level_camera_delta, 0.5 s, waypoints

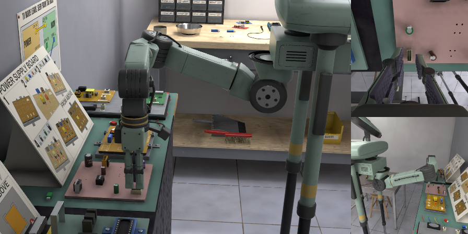R -87 617 1137, 0 100 1, 7 -1 100, 22. Base. Camera 669, 1 37 93, 100 -2 0

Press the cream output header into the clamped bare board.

R501514500499501501500 B499500500
